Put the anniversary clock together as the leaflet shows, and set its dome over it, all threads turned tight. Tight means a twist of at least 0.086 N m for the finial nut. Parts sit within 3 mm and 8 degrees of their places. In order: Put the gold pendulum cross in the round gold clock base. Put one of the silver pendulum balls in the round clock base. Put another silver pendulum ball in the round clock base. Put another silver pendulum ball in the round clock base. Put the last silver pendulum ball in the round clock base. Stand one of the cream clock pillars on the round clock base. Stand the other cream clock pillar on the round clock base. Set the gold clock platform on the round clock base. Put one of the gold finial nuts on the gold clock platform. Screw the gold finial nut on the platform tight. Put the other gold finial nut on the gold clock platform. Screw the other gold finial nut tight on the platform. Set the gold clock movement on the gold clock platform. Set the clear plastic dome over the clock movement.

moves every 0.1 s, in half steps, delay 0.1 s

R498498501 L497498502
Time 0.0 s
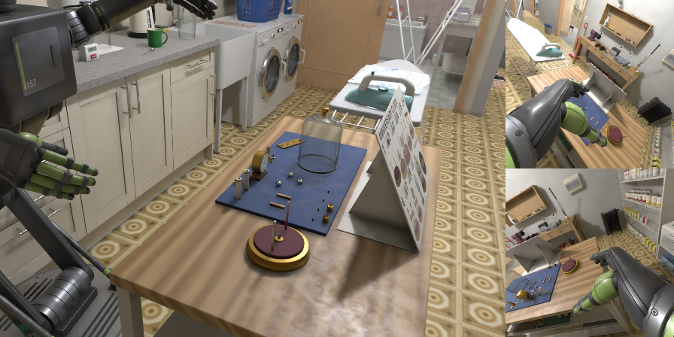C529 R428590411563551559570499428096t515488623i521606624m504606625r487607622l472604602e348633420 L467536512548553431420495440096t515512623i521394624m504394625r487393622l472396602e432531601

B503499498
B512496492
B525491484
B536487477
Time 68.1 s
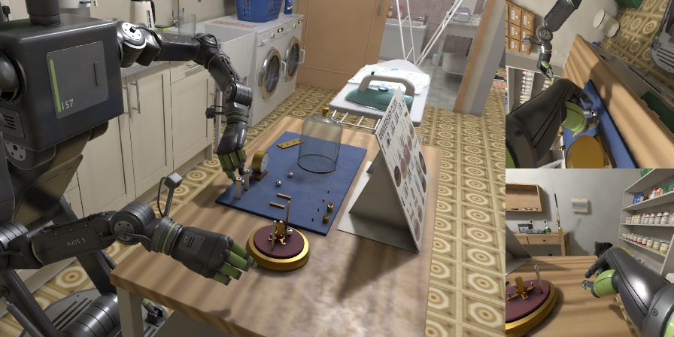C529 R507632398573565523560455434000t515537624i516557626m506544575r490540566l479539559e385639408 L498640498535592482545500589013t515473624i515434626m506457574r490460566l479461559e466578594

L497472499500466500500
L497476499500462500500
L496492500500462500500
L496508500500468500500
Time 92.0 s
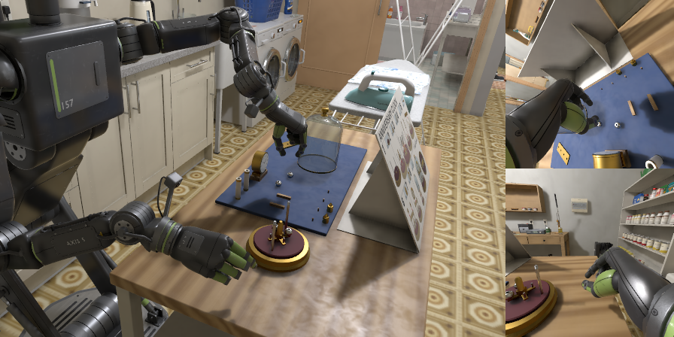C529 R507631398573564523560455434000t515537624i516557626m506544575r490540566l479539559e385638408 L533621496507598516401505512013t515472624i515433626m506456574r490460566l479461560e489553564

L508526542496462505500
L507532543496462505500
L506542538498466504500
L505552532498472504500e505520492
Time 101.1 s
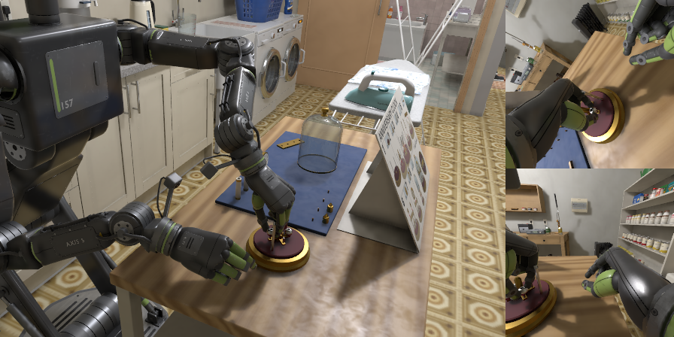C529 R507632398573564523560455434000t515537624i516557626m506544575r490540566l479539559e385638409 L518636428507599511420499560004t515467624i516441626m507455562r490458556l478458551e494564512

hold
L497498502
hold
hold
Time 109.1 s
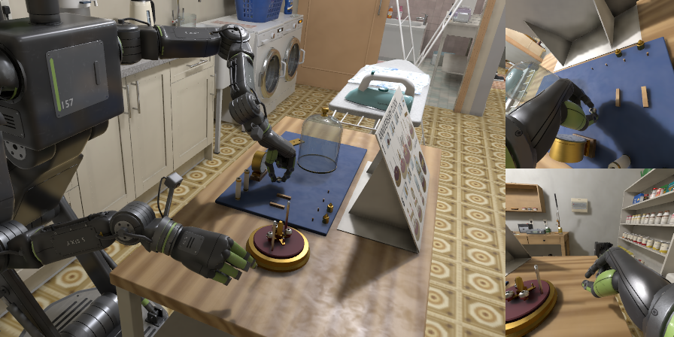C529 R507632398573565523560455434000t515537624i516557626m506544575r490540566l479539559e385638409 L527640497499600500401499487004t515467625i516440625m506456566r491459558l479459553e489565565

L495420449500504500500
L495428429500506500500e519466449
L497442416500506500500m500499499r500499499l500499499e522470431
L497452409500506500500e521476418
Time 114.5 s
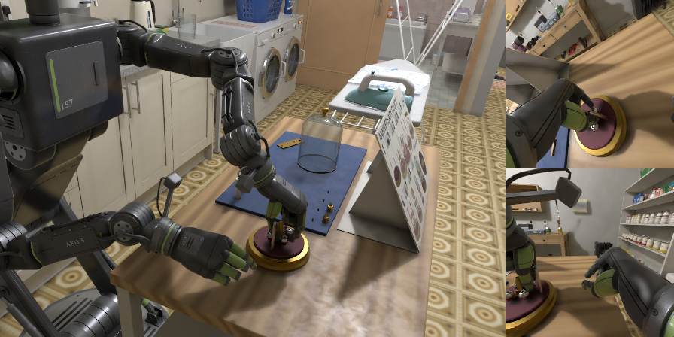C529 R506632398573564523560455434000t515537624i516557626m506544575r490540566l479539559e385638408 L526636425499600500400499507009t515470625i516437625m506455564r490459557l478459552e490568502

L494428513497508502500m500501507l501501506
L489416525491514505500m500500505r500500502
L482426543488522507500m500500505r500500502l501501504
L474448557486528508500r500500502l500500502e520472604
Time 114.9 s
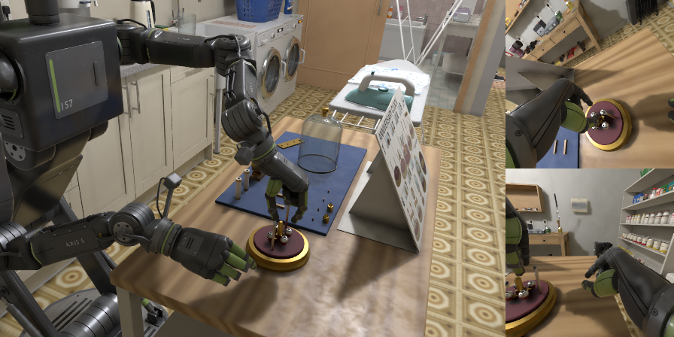C529 R506632397573564523560455434000t515537624i516557626m506544575r490540566l479539559e385638408 L525623427498600497401498513013t515473625i515434626m507457571r490460562l479460557e493560509

L472466563485532509500m500500502r500500502
L472476563483532510500r500500502l500500501
L471484561483532510500
L473490560485532509500
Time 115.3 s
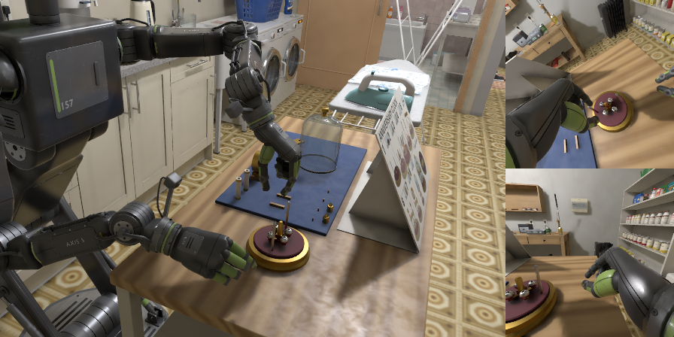C529 R507631398573564523560455434000t515537624i516557626m506544575r490540566l479539559e385638408 L519614440490599486407495535013t515473625i515434626m507457574r490460565l479461559e496557532

L473494560485532509500
L474496557483532510500
L474498557483532510500
L474502557486532511500
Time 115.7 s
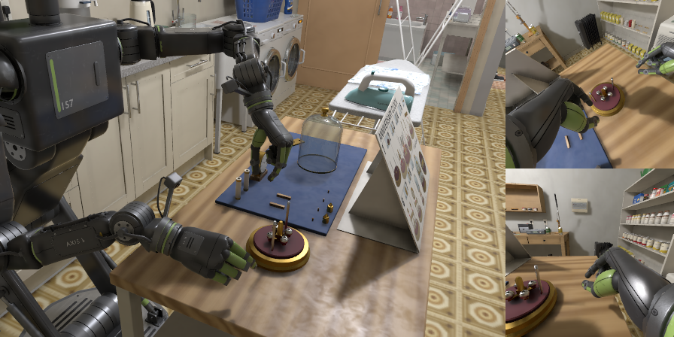C529 R507632398573564523560455434000t515537624i516557626m506544575r490540566l479539559e385638408 L513612452479595478418495557013t515473625i515434626m507457574r490460566l479461560e493560554

L474506557486532511500
L472510558485532509500e469518565
L471516561485532509500
L469524562485532509500
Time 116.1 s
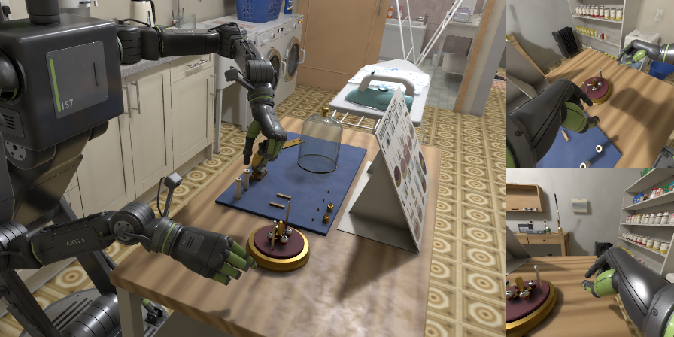C529 R507631398573565523560455434000t515537624i516557626m506544575r490540566l479539559e385638408 L507614465466590473434498575013t515473625i515434626m507457574r490460566l479461560e487565570

L472542558485530509500
L475556548485526506500
L483556531492516502500
L491544512498506501500
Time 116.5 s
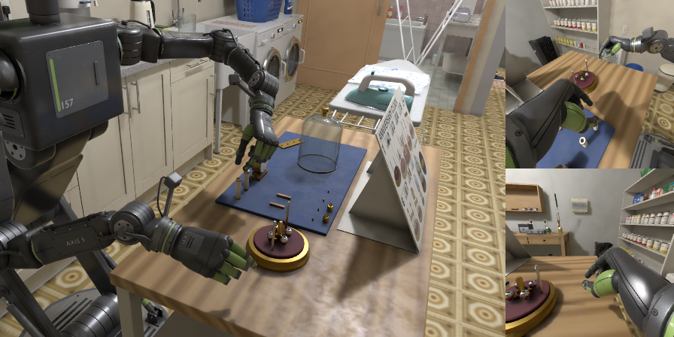C529 R507631398573565523560455434000t515537624i516557626m506544575r490540566l479539559e385638408 L501622478454584471452504588013t515473625i515434626m507457574r490460566l479461560e480572580

L496526500
hold
hold
hold
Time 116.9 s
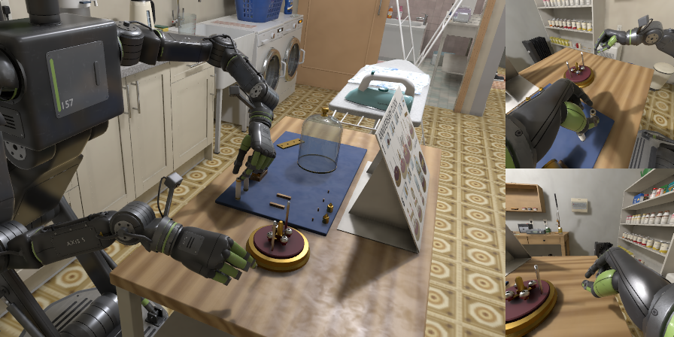C529 R507632398573565523560455434000t515537624i516557626m506544575r490540566l479539559e385638408 L500629479453584472454504589013t515473625i515434626m507457574r490460566l479461560e479575580

hold
hold
L496498498
hold
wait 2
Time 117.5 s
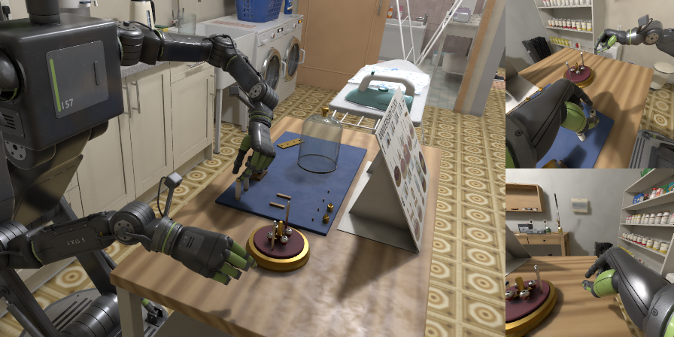C529 R507632398573565523560455434000t515537624i516557626m506544575r490540566l479539559e385638408 L500629479453584472454504589013t515473625i515434626m507457574r490460566l479461560e479575580

L499508494
L499520491
L500526493
L501524497
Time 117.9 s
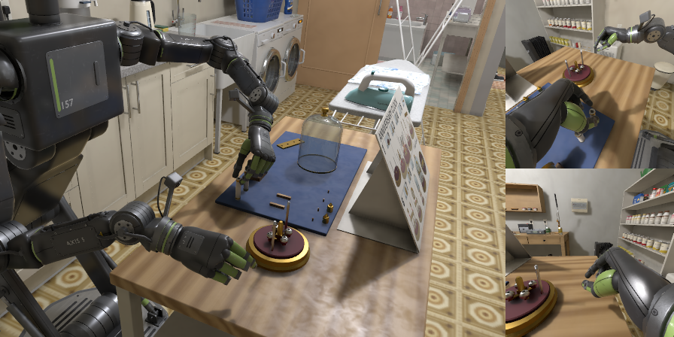C529 R507632398573565523560455434000t515537624i516557626m506544575r490540566l479539559e385638408 L500632478453584472454504589013t515473625i515434626m507457574r490460566l479461560e480576579

L497514499
hold
hold
hold
Lt500493500i500505500
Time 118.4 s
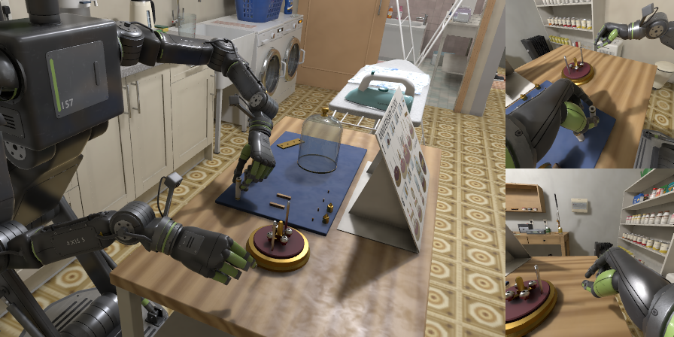C529 R507631398573565523560455434000t515537624i516557626m506544575r490540566l479539559e385638408 L500635478453584472454504589013t515473625i515434626m507457574r490460566l479461560e480578579

hold
Lt500493500i500506500
Lt501494500i501506500
L497498499t500494500i501506500
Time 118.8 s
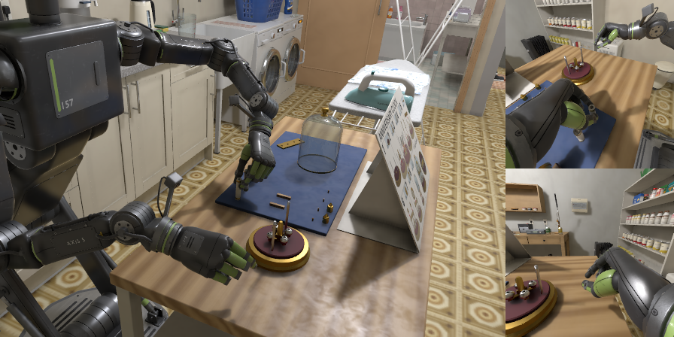C529 R507632398573565523560455434000t515537624i516557626m506544575r490540566l479539559e385638408 L500635478453584472454504589004t515466625i515439626m507457574r490460566l479461560e480578579

Lt500497499i500502499
Lt500492497i501507497m500500499r500500499l500500499
Lt501487495i502512495m500500497r500500497l500500497
Lt502485495i503515495l501500497
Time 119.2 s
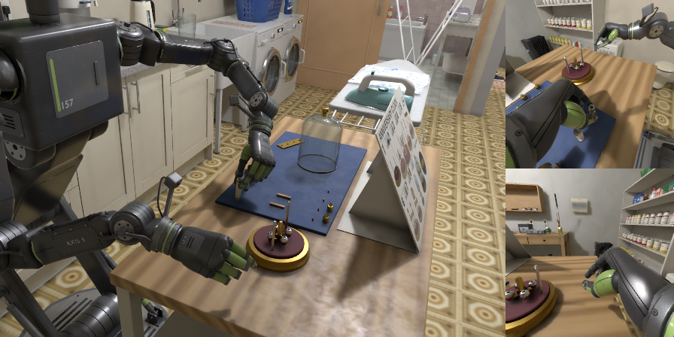C529 R507632398573565523560455434000t515537624i516557626m506544575r490540566l479539559e385638408 L500635478453584472454504589001t515465625i516441625m507456574r490460565l479461559e480578579

Lt502485495m500500497r500500497
Li502514495m500500497r500500497l501499497
Lm500500497
Lm500500497r500500497
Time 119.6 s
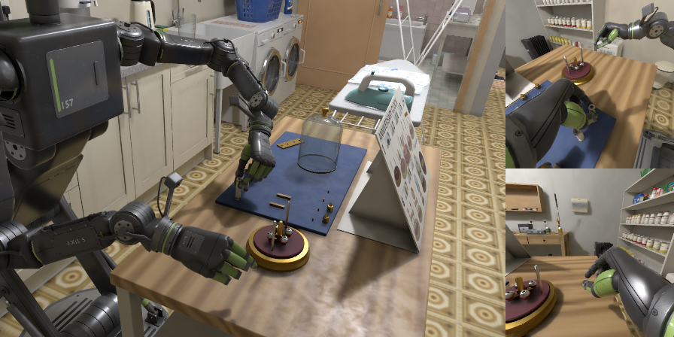C529 R507631398573565523560455434000t515537624i516557626m506544575r490540566l479539559e385638408 L500635478453584472454504589000t515464624i516441625m507456570r490460561l479460556e480578579

Lt502490497i501509497m500500497r500500497l500500498
Lt502494498i501506498m500500497l500500498
L497486499m500500497r500499498
L497468499m500499498l500499499e503482501
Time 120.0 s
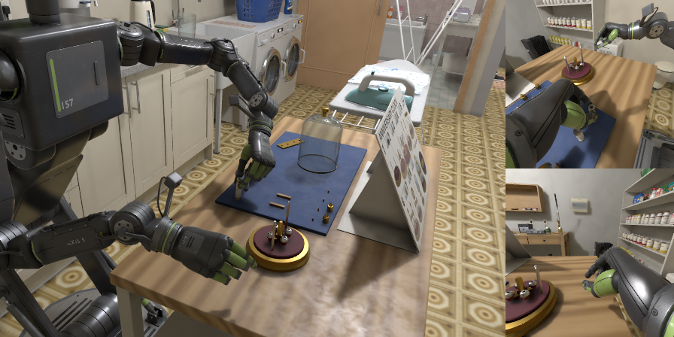C529 R507632398573565523560455434000t515537624i516557626m506544575r490540566l479539559e385638408 L500635478453584472454504589001t515465624i516441625m507456566r490460558l479460553e480578579

L499446491500498500500r499498500
L504424479500494500500
L510418462502492499500
L516422444502490499500
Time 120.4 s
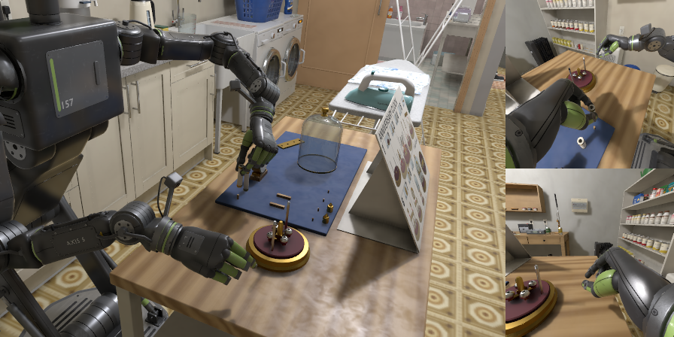C529 R507631398573565522560455434000t515537624i516557626m506544575r490540566l479539559e385638408 L502622475454584470451504587002t515465624i516441625m507455565r490458558l478459553e481573579

L521430429500486500500
L523440421500484500500e535468445
L523448417500484500500e536464435
L525452413499482498500
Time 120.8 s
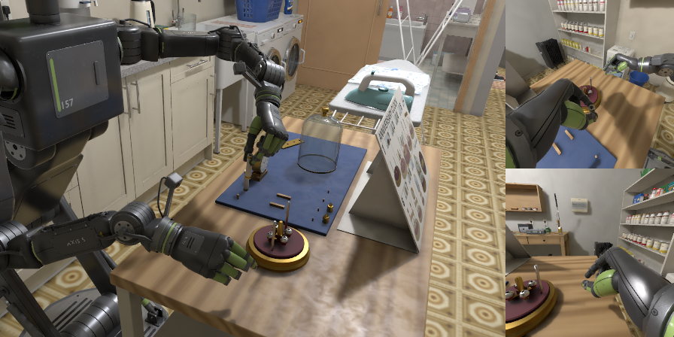C529 R507632398573565522560455434000t515537624i516557626m506544575r490540566l479539559e385638408 L507608459457584467443503582002t515465624i516441625m507455565r490458558l478459553e487567569

L527458412501482497500
L527464412502482499500t502491498i501507498
L528472409500484500500t502490497i501509497m500500499r500499499l500500499
L528482407499486498500t502488497i502510497r500499498
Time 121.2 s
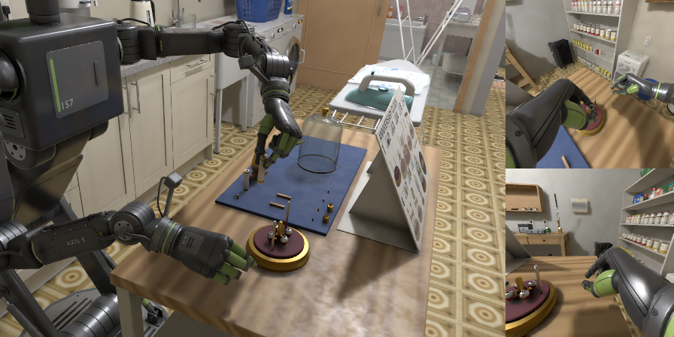C529 R507631398573565522560455434000t515537624i516557626m506544575r490540566l479539559e385638409 L513600440462584462433503574001t515465624i516441625m507455565r490458558l478459553e494560552

L526500415499486498500t502488496i502512496m500500498
L520526432499490498500t502486495i502513495l500499499
L513542455499494498500i502514495r500499499e503516447
L507546480e502518471
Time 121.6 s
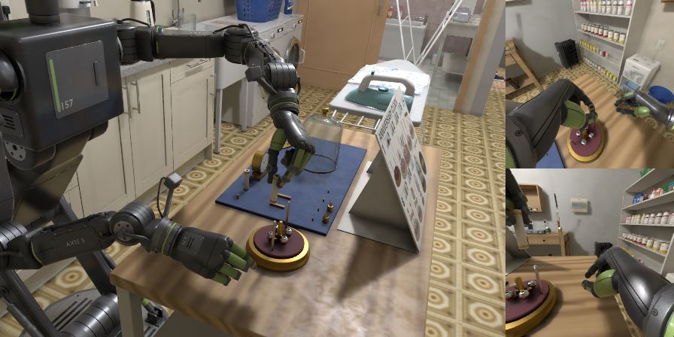C529 R507632398573564523560455434000t515537624i516557626m506544575r490540566l479539559e385638409 L519603422465585459427503569001t515464624i516441625m507455563r490458556l478458551e496560534

L502532496t502488496i502512496
Lt502493498i501507498
Lt502494498i501506498m500500501r500500501
Lr500501501l501501501
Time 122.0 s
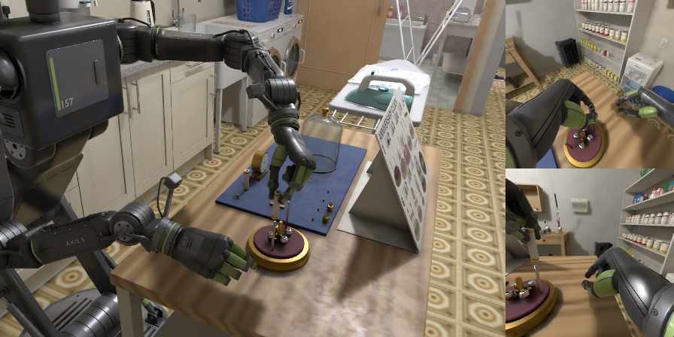C529 R507632398573565523560455434000t515537624i516557626m506544575r490540566l479539559e384638409 L520608421466584459427504568001t515464624i516441625m507455563r490457556l478458551e496562531

Lt501494498m500500502
Lr500501501
L498498501
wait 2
L498500504
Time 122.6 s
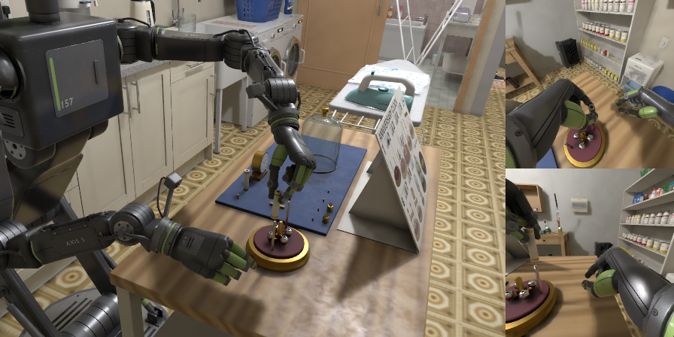C529 R507632398573564523560455434000t515537624i516557626m506544575r490540566l479539559e385638409 L520608421466585459427504568002t515465624i516441625m507455565r490458557l478459552e496562531

L498502504
L498506504
L498508504497500499500
L499508503
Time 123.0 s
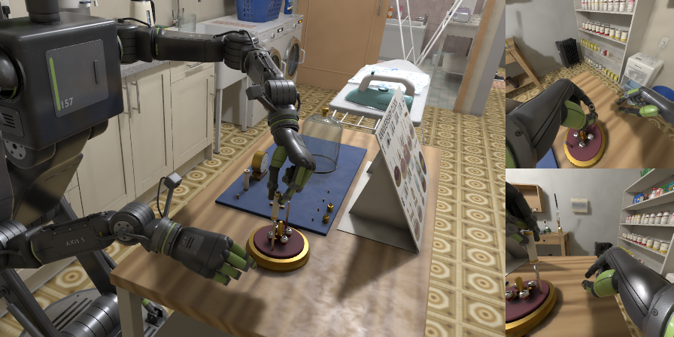C529 R507632398573564523560455434000t515537624i516557626m506544575r490540566l479539559e385638409 L520610421466584458427504568002t515465624i516441625m507455565r490458558l478459552e496563531

L499506503
L498506501
L498506501
L498506501
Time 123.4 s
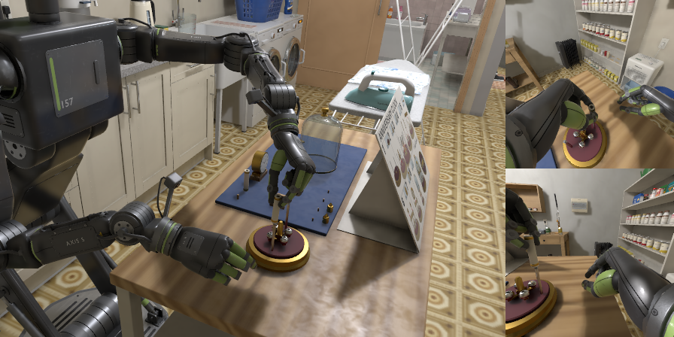C529 R507632398573564523560455434000t515537624i516557626m506544575r490540566l479539559e385638409 L520612421466584458427505568002t515465624i516441625m507455565r490458558l478459552e496564532

L497504502
hold
hold
hold
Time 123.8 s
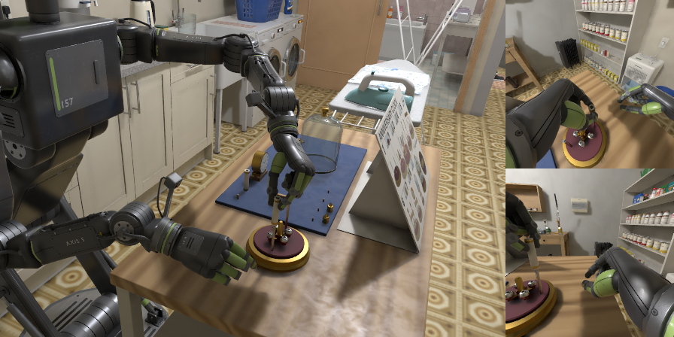C529 R507632398573564523560455434000t515537624i516557626m506544575r490540566l479539559e385638409 L520613422466584458427505568002t515465624i516441625m507455565r490458558l478459552e496565532

L497512499
L497528499
L498538501
L500538500
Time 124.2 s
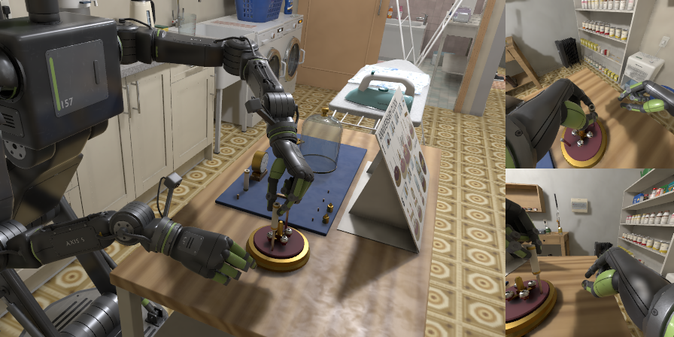C529 R507632398573564523560455434000t515537624i516557626m506544575r490540566l479539559e385638409 L520617421466584458427505568002t515465624i516441625m507455565r490458558l478459552e496567531

L497540499e499518491
L497538499
L498536501
L498528501
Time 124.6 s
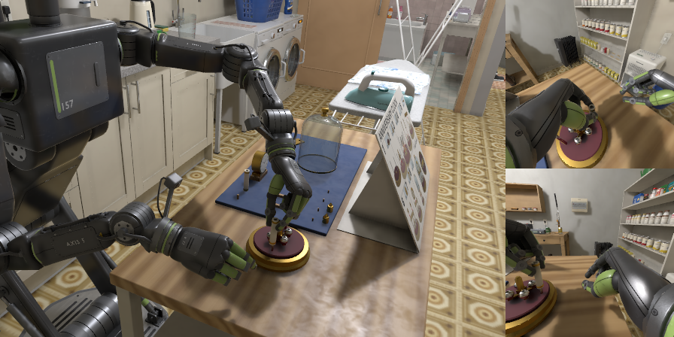C529 R507632398573564523560455434000t515537624i516557626m506544575r490540566l479539559e385639408 L520626421466584458427505568002t515465624i516441625m507455565r490458558l478459552e496571530

L498516501
L498504501
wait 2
Lt501496499i500503499
L498496501t500501500i500501500
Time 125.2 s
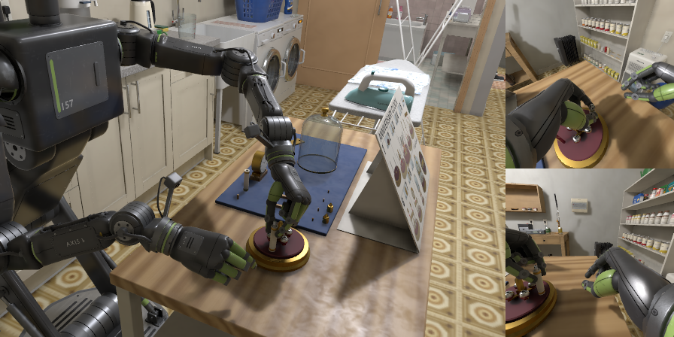C529 R507631398573564523560455434000t515537624i516557626m506544575r490540566l479539559e385639408 L520630421466584458427505568002t515465624i516441625m507455565r490458558l478459552e496574530

Lt500502500i500498500
Lt500503500i500497500
hold
hold
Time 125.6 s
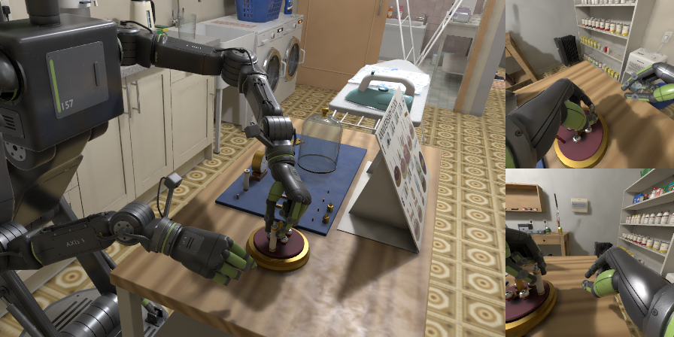C529 R507632398573564523560455434000t515537624i516557626m506544575r490540566l479539559e385639408 L520629421466584458427505568005t515467624i516440625m507455565r490458558l478459552e496574529

L497478502t500505500i499496500m500502503r500502503l500501503
L497454502i499496500m500501504r500503504
L496430509r500501506
L493418523500504500500l501502503e501460530
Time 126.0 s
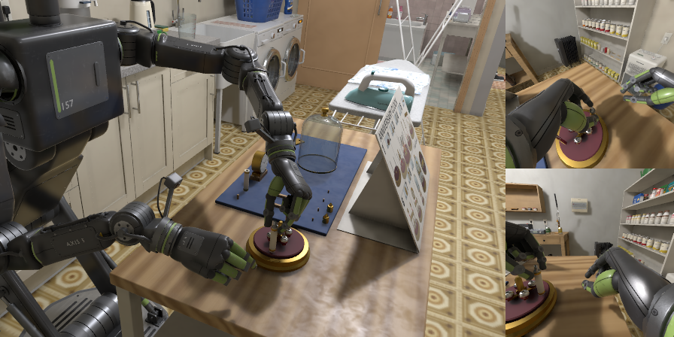C529 R507632398573564523560455434000t515537624i516557626m506544575r490540566l479539559e385639408 L520625421466584457427505568010t515471624i515436625m507457567r490460560l478460554e496572530

Re502498499 L486424548498508501500m499500502r500499503l501502503e500464551
L483440573498510501500r500500502
L479466589501512502500m499500502r500500502l500500502
L477472595500514500500m500500502
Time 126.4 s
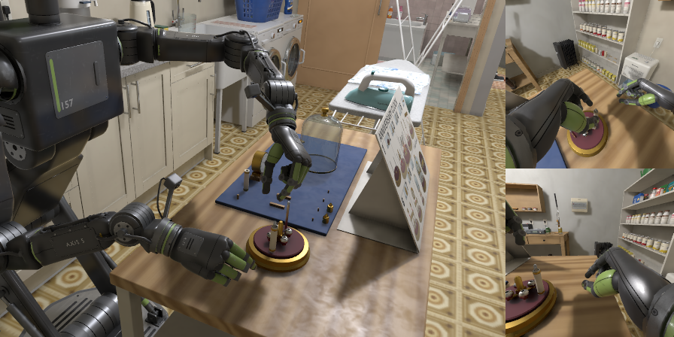C529 R506632398573565523560455434000t515537624i516557626m506544575r490540566l479539559e385638408 L518610431464584459430505571012t515473624i515434625m506456570r490460564l479462557e496564542

L478490599500516500500m500500502
L478500599501516502500m500500502l500499501
L476506598501516502500m500500502e468510579
L475510596501516502500m500500502
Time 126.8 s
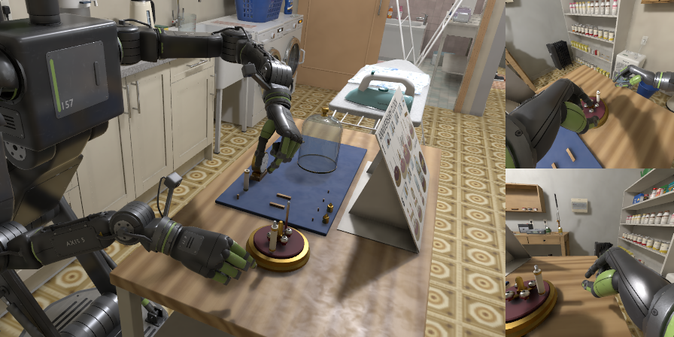C529 R507631398573564523560455434000t515537624i516557626m506544575r490540566l479539559e385638408 L513607452460584462437505578013t515473624i515434625m506457572r490460566l479461559e491566561

L477516595501516502500m500500502
L479522594500516500500
L480532591500514500500
L480542584501512502500
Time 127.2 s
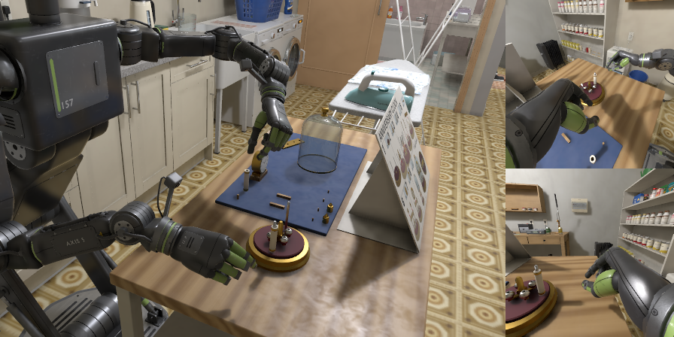C529 R507631398573564523560455434000t515537624i516557626m506544575r490540566l479539559e385638408 L509610474456584467447505584012t515473624i515434625m506457574r490460566l478461559e482569577

L481556567501510502500
L486566548500508500500
L492560526
L496544509502502499500
